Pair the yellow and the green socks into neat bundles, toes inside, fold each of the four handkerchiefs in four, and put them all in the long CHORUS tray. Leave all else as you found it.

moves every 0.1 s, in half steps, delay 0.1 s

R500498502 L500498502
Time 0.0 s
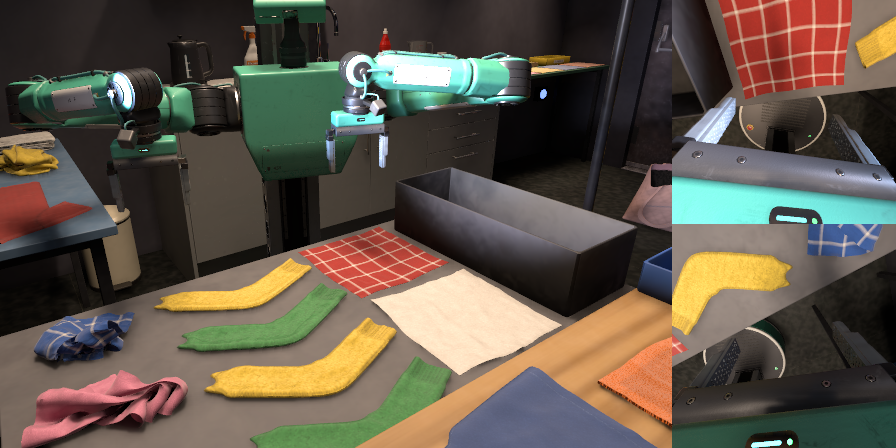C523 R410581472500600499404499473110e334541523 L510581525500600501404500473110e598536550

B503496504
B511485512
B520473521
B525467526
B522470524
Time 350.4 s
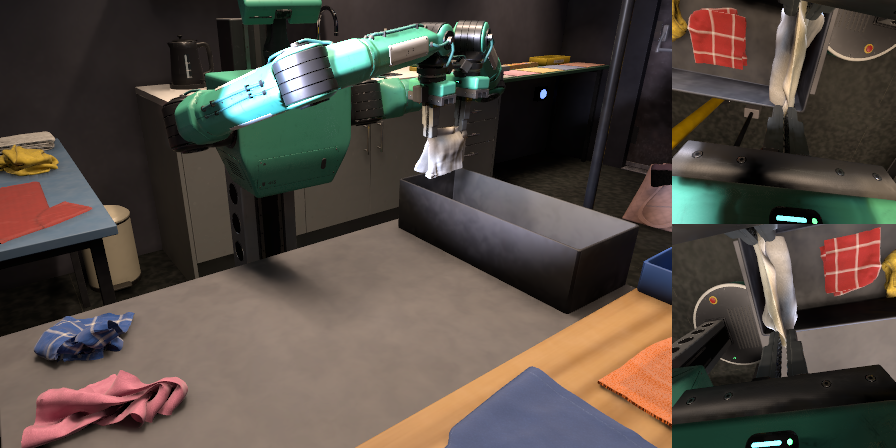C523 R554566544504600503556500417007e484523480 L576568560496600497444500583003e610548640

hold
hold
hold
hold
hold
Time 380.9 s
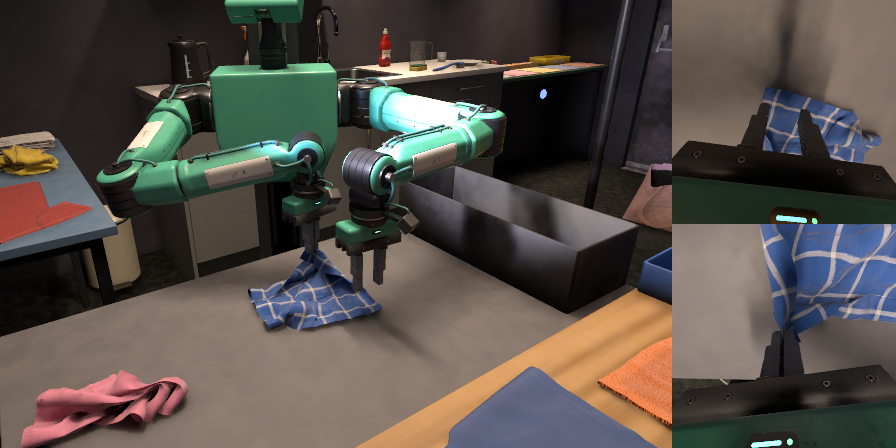C523 R484615489500600501427500431002e392577488 L511615449500600500415500447034e576558517

R497504505500512498500 L477514496500486500500
R498500502500506500500 L488506500
L496500501498498500500
R500498502 L498498502
hold
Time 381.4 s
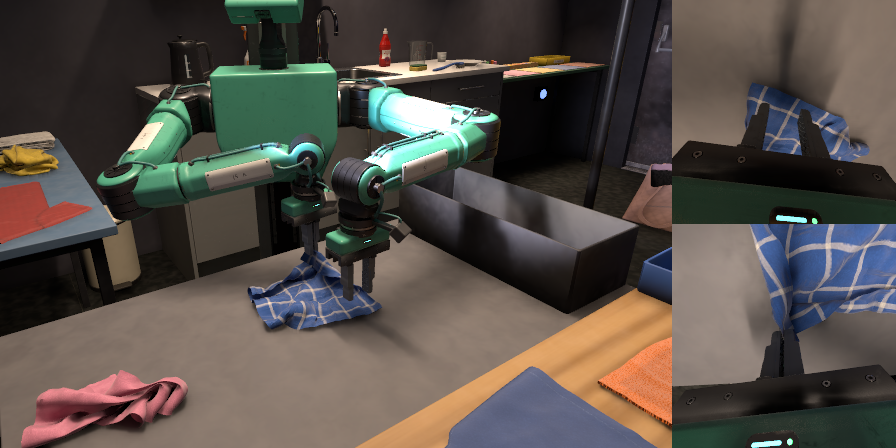C523 R483616489500600501422500437002e392578488 L508618448500600500420500440034e572559515

L498498502
L500500502
L503504506500506500500
L506510509500510500500
L510518512500516498500
L513524516500520498500
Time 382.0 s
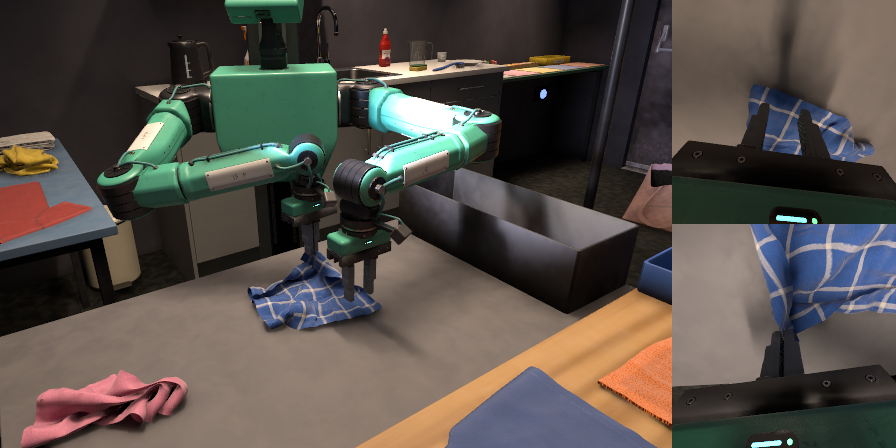C523 R483616489500600501423500437002e392578488 L508619448500600500418500443034e573560516

L513524516500520500500
L513522514500516500500
L508516511500512500500
L506510509500510500500
hold
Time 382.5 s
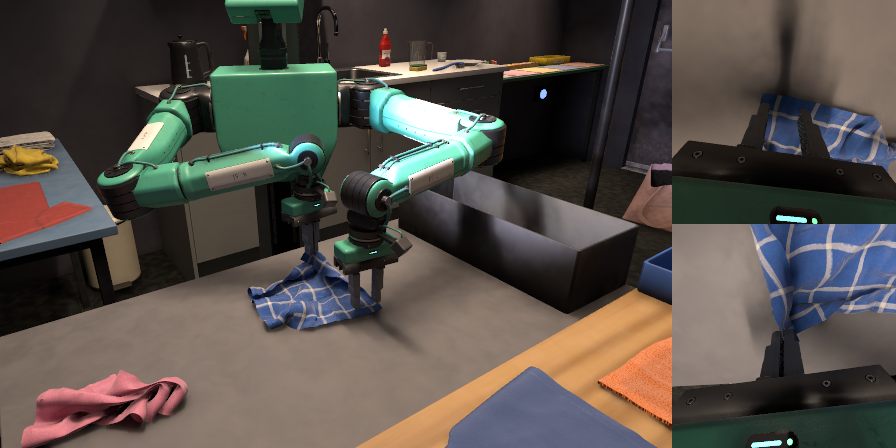C523 R483616489500600501423500437002e392578488 L512626452500600500410500456034e576563518

hold
hold
L498500502
L498506502
L498514500
L498516500
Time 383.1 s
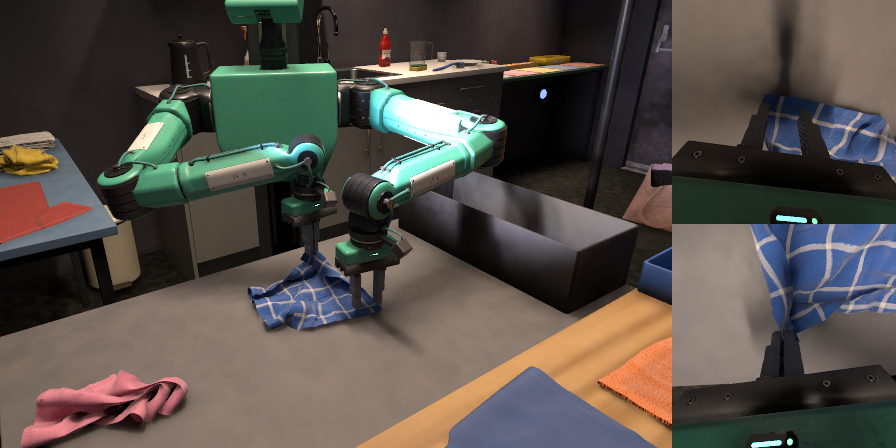C523 R483616489500600501423500437002e392578488 L512627452500600500409500458034e577563519

L498516500
L498514502
L498512502
hold
L500508502
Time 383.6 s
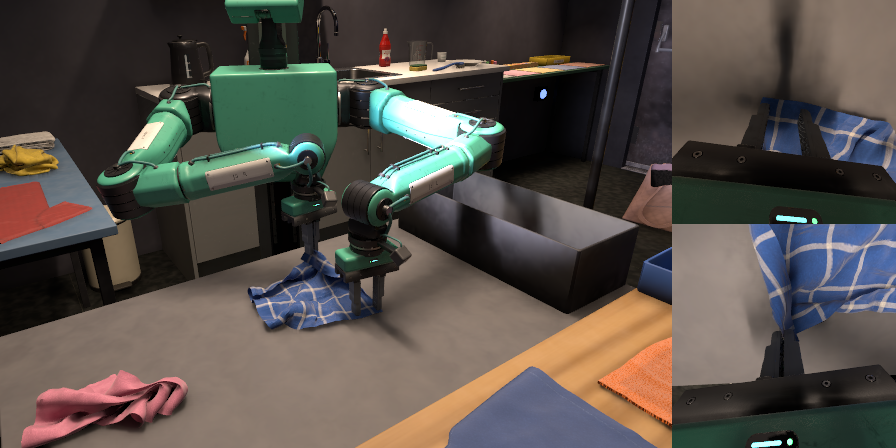C523 R483615489500600501423500437002e392578488 L512630452500600500409500458034e576565518

L500506502
hold
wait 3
L498506502500500500490
L498504502500500500490
L498504502500500500490
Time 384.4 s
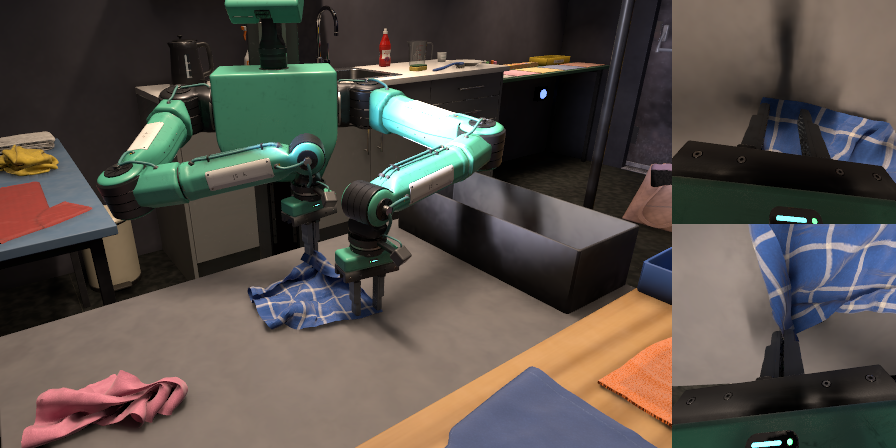C523 R483616489500600501423500437002e392578488 L512630452500600500409500458024e576565518

L500504502500500500490
L500504502500500500490
L500504502500500500493
L498504502500500500494
hold
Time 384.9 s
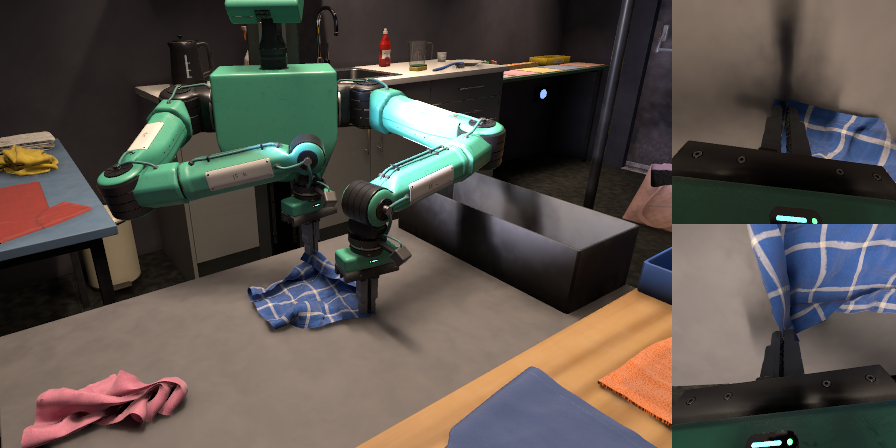C523 R483615489500600501423500437002e392578488 L512630452500600500409501458004e576565518

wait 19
L498506502
L498504502
hold
hold
hold
hold
hold
hold
hold
hold
hold
hold
hold
L498506502
hold
L498504502
hold
hold
hold
hold
hold
hold
hold
hold
hold
hold
hold
hold
hold
hold
hold
R498492502500502498500e495482497 L500486502500498500500
R499482504500504498500e497470494 L502466500500496500500
R501468508498506500500e501456492 L506438499498494502495
R506458513498506500500e511462494 L511422502500492502500
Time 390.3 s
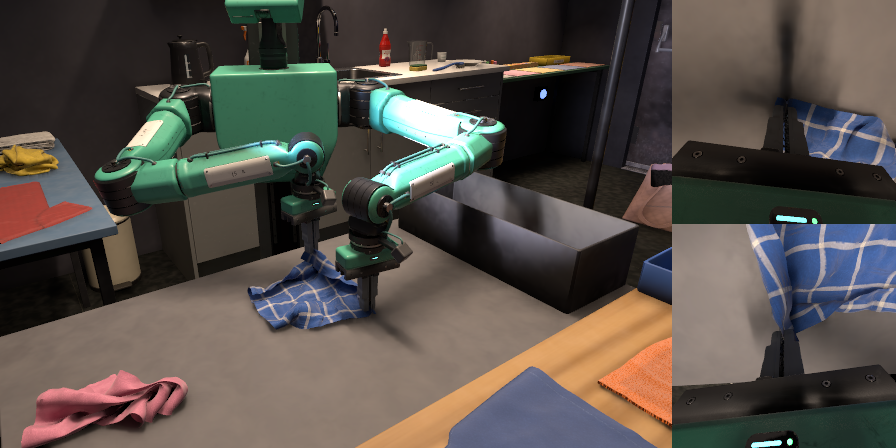C523 R483614489500600501422501438002e392575488 L512627452501600500410501457003e577563518

R511450514e513468496 L515414503500492500500
R513448514500506500500e520468497 L515416503500492500500
R517444513e517446495 L515418505500492500500
R519438513500504500500e522434496 L519418505500492500500
R523432514500504500500e526442497 L522420508500494500500
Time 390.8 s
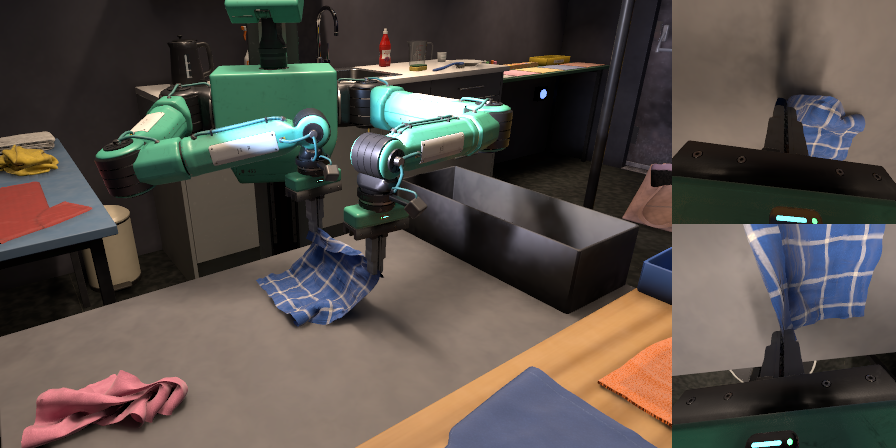C523 R487602492500600500419500442002e395564486 L516607452499600500413500450002e580554520

R527430516e533438502 L526420510500494500500
R532428519500502500500e531430505 L529422513500494500500
R534428522500504500500e536434508 L533426516500494500500
R540432530 L537430524
R544438533e547446514 L542436529
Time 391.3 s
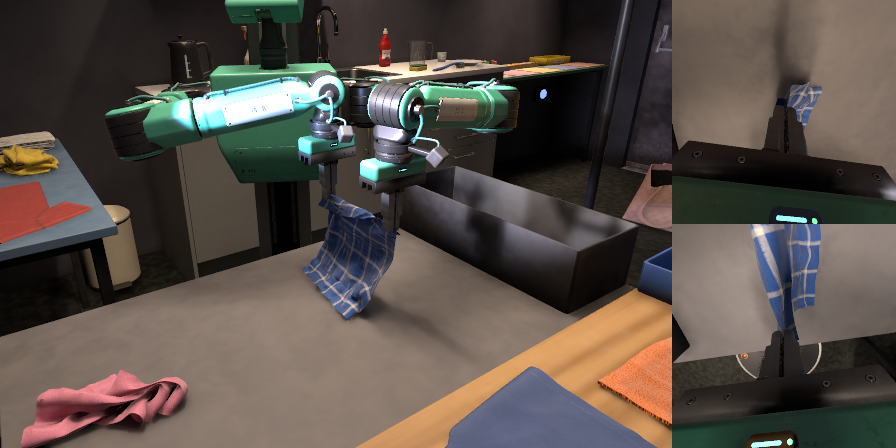C523 R494584497500600500417500444002e404546487 L523587454499600500416499445002e584546524

R549446536e550434520 L547444534502498500500
R551450538e552444521 L551450538
R549460536 L550460540
R544470533 L545470535500500498500
R533480527 L535482526
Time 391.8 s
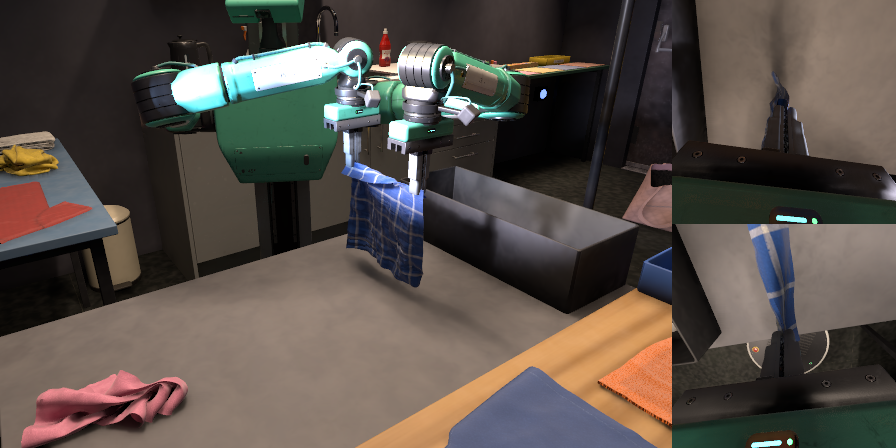C523 R507570505500600500417500444002e417532491 L536573463499600500417499444002e592541533

R524486518 L524488518
R510492510 L512492512
hold
hold
L496498501
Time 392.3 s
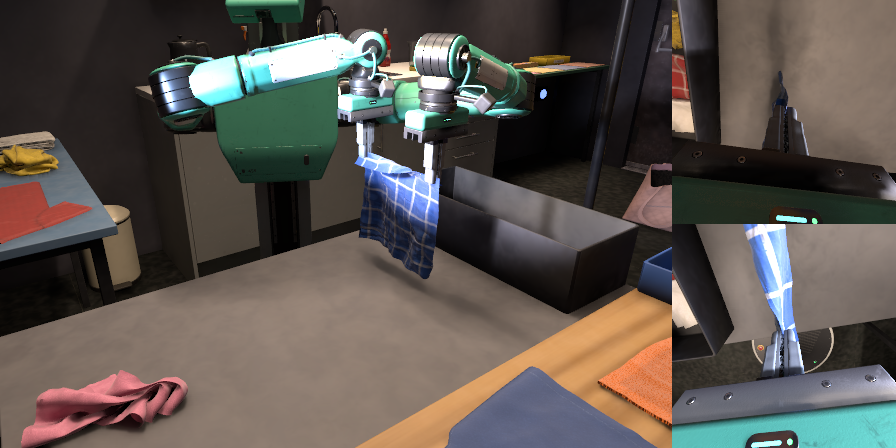C523 R513568509500600500417500444002e423531494 L542570467500600500417500444002e596541538

hold
hold
hold
hold
hold
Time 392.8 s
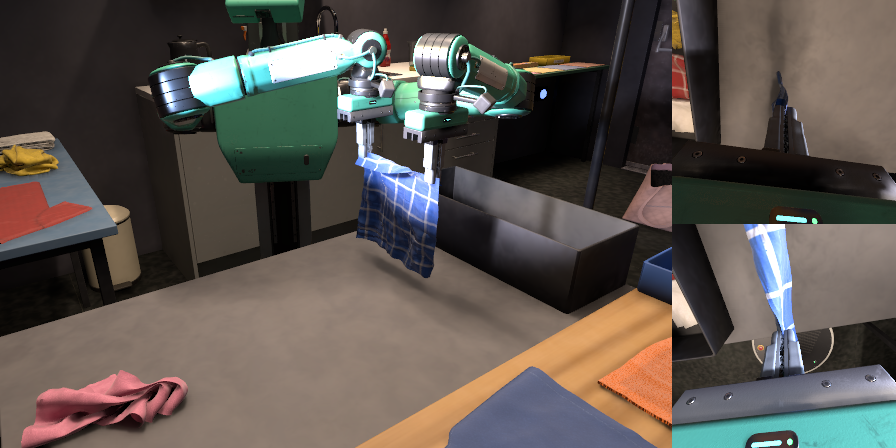C523 R513568509500600500417500444002e423531494 L542570467500600500417500444002e596541538

hold
hold
hold
hold
hold
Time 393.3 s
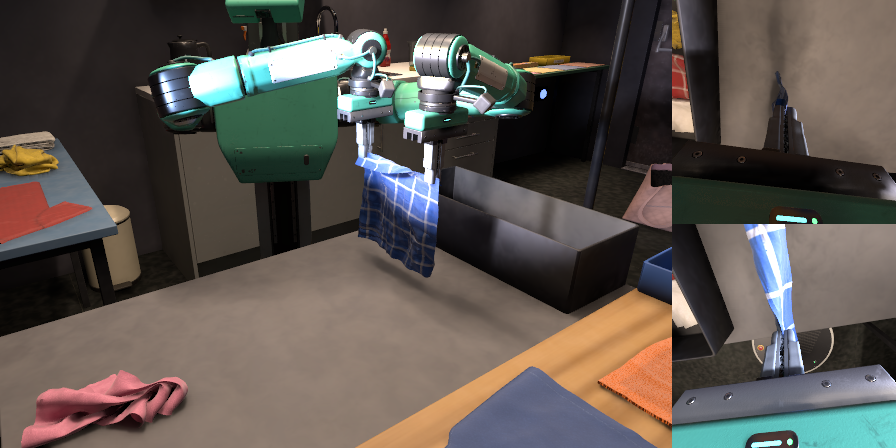C523 R513568509500600500417500444002e423531494 L542570467500600500417500444002e596541538

hold
R493508497500500498500 L491504497500500498500
R489518494501500496500 L485512495501500496500
R479528487505500493500 L476522488505500493500
R473532484505500493500 L471528483505500493500
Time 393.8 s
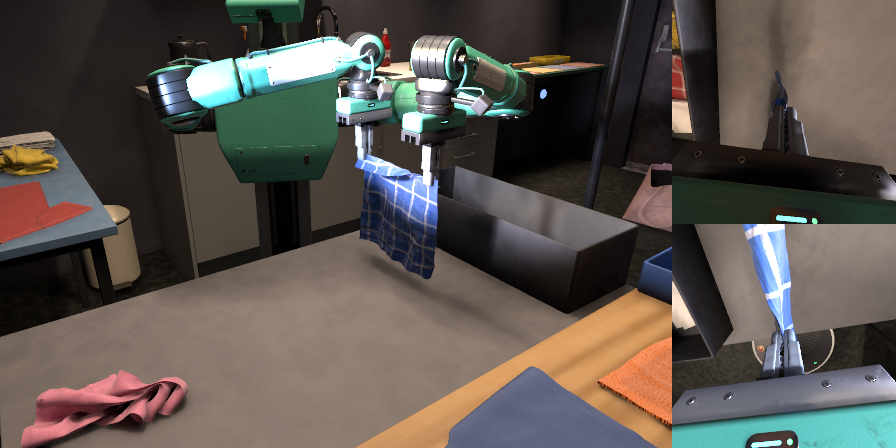C523 R512570508501600500417501444002e422532493 L541572466501600501417501444002e595541537

R471534483505500493500 L468532481503500493500
R471532483503500493500 L471534483503500493500
R469532483503500495500 L469532483503500493500e470504469
R468532481503500495500 L468532481503500495500e468502467
R466532480503500495500 L468530479503500495500
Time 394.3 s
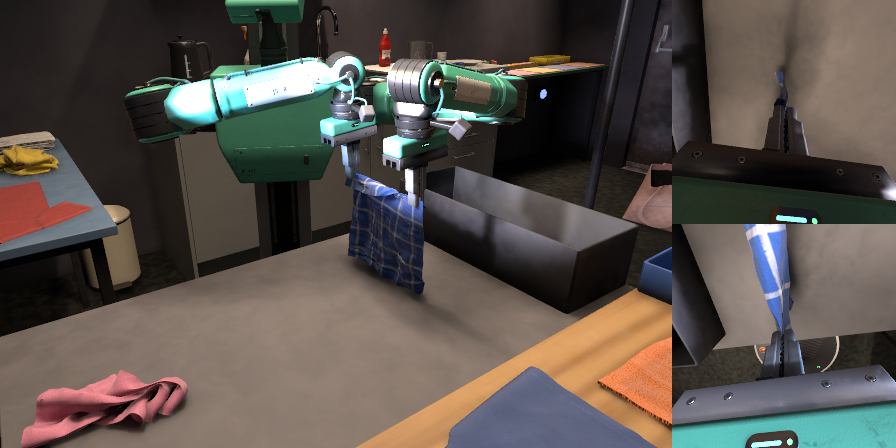C523 R506579504507600504417508444002e411541489 L534580461507600504417508445002e588542529

R466530480503500495500 L468530479503500495500
R466530480503500495500 L466530480501498496500
R466530480503500495500 L464528480501500496500
R466528480 L464526480501500496500
R466526480502500498500e459520497 L464528480501500496500
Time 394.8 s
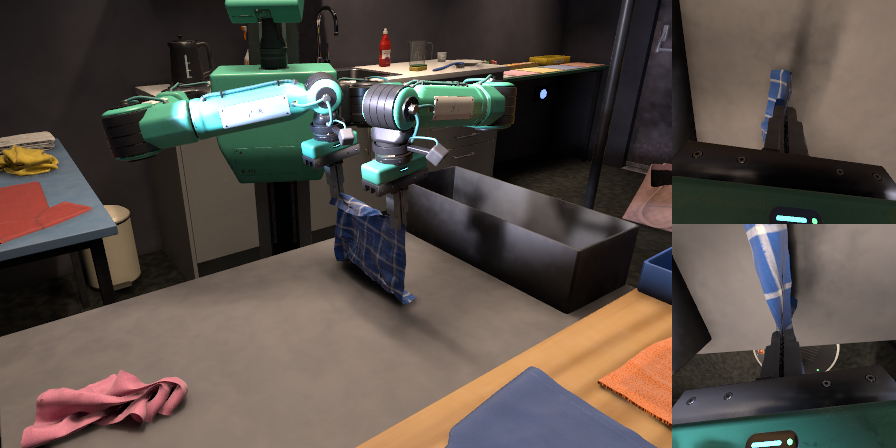C523 R497587498511599507418513445002e400548486 L525589455511599507418513445002e580544522

R464526478501500496500e453522498 L466528478502500498500
R464526478501500496500e457520499 L466526478502500498500
R464528478504500497500 L464524478501500496500
R466528480504500497500 L464526478501500496500
R464526478 L464526478502500498500
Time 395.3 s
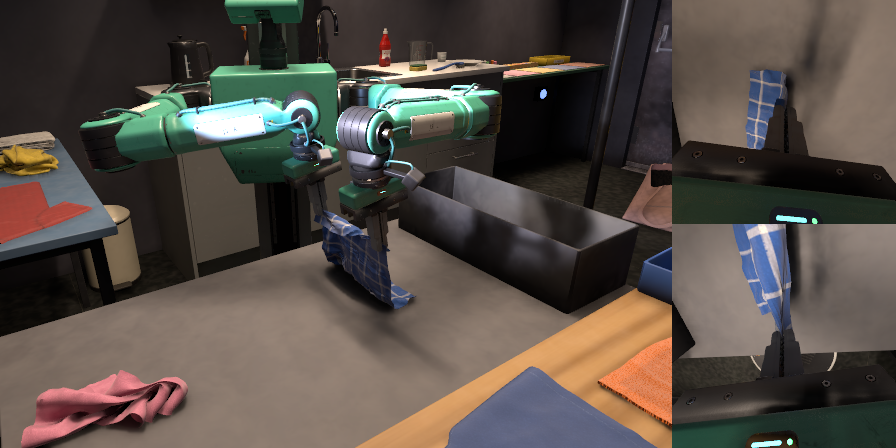C523 R488595492514599509418517445002e389553486 L517596449514599509418516445002e570547514

R464524478500500498500 L464526478502500498500
R466526480502500498500 L464524478
R466526478 L464526478502500498500
R464526478502502498500 L466526478
R464526478 L466526480500500498500e451506478
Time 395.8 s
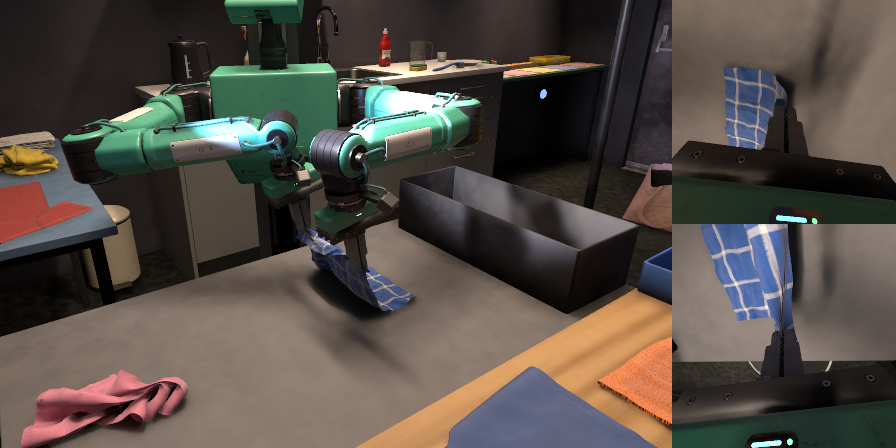C523 R479602486516598511419519445002e379559487 L507603443516598511419519445002e559551508

R464528478 L464526480e452506480
R466528478498500500500 L464526478498500500500e452514482
R466530478498500502500 L466528478498500502500
R468526479497500505500 L468526479497500505500
R479516487493500507500 L479518487494500509500
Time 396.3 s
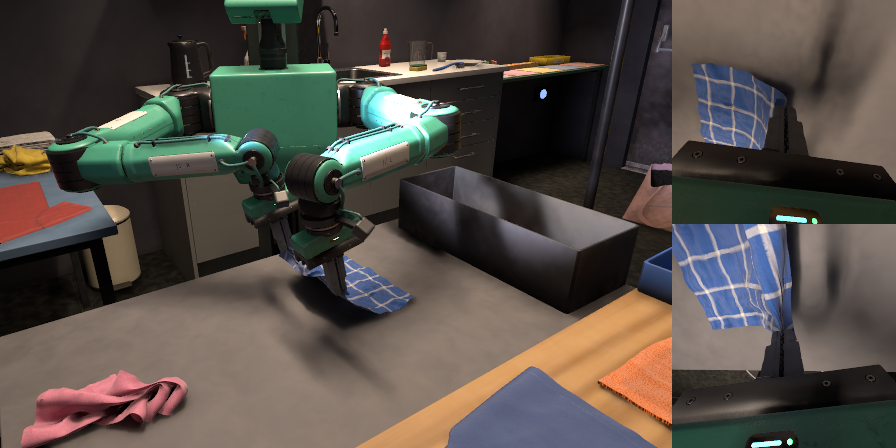C523 R470610480516598511418520446002e370564489 L498611437516598511419519445002e548554504

R493506497490500512500 L493506497490500512500
R514494510489500516500 L516492511488500514500
R528486521489500516500 L530486521489500516500
R537488528489500516500 L537488526489500518500
R537494528489500516500e567472488 L537494528489500518500
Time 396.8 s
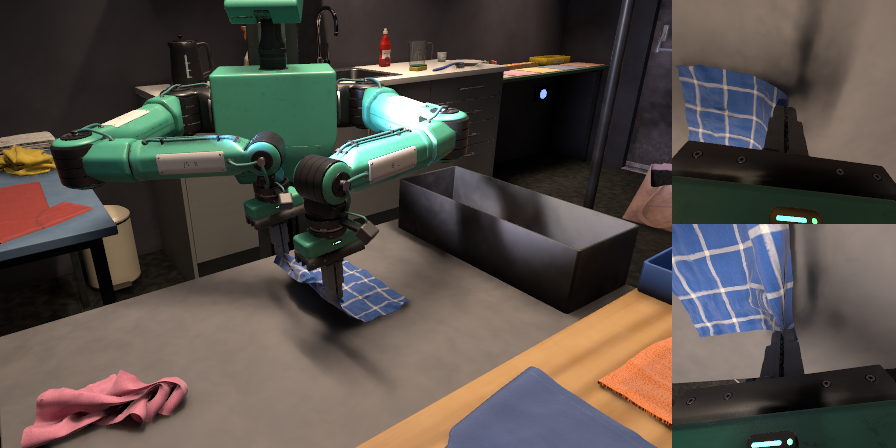C523 R470611480506600503417507445002e375561488 L498612437506600503417506444002e556556507

R533498525491500516500 L533498525491500516500
R528498521492500514500 L530498521492500514500e552510529
R521500517494500509500 L521498517494500509500e539500524
R515500514495500507500 L515500514495500507500e525504516
hold
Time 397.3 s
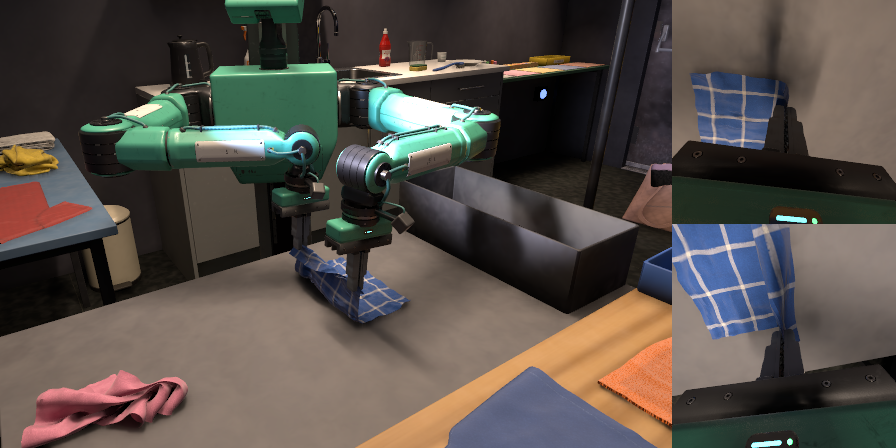C523 R478610485493600495417492445002e389555486 L506612443492600495417491445002e572558515

R500498502498500500500
hold
R498498502 L498498502
hold
L500498502
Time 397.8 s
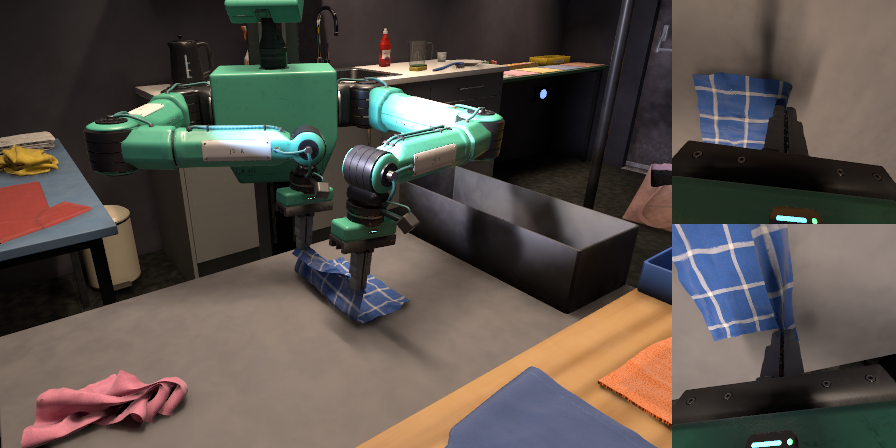C523 R479611486492599494417490445002e391554486 L507612443491599494417489445002e574559516

R505500505498500502500 L505500505498500500500
R510504508497498505500 L512504510496500503500
R517508513495498507500 L521508517495500507500
R521512515495500509500 L526510520494500509500
R523514516494500509500 L526514520494500509500
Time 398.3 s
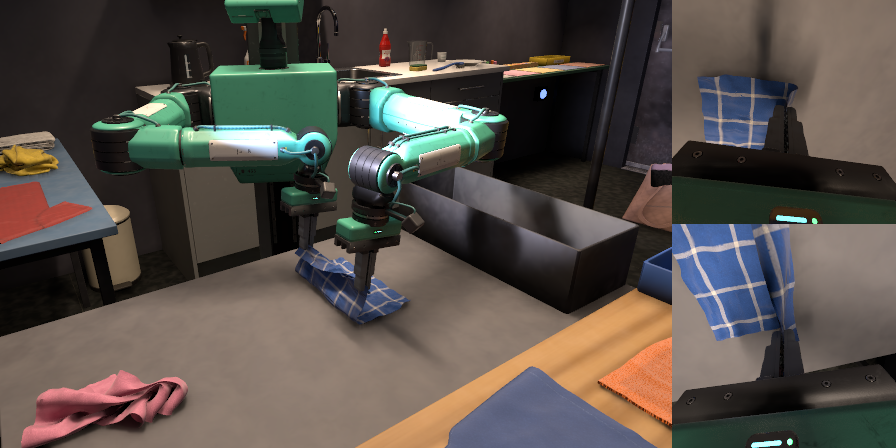C523 R482612488488599491418485445002e397554486 L511614446488599492418485445002e580561521

R521516517494500509500 L526516520494500509500
R519518517494500509500 L524518518494500509500
R519520517494500509500 L524520518494500509500
R519522515493500507500 L521524517495500507500
R517524513495500507500 L519526515495500507500
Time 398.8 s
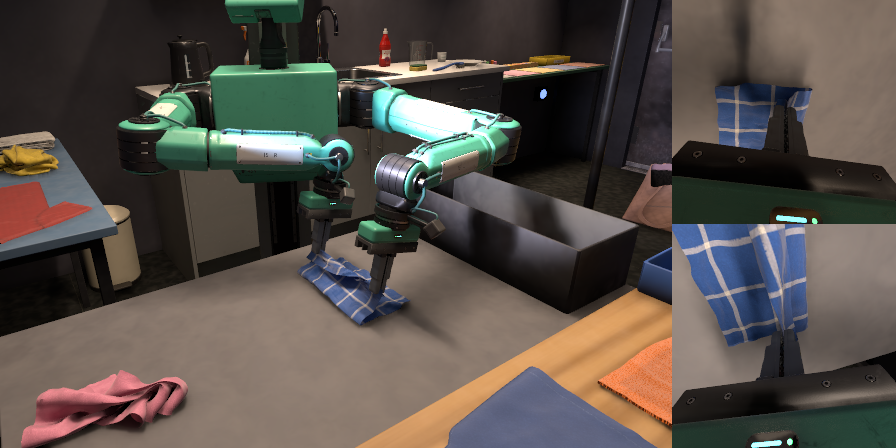C523 R487617491480597487419476446002e407555487 L517618450480597486419476446002e588565528

R514526512497500507500 L517524513495500505500
R512522510497500505500 L512520512495500505500
R508518509496500503500 L508516509497500505500
R505512505496500503500 L505512505
hold
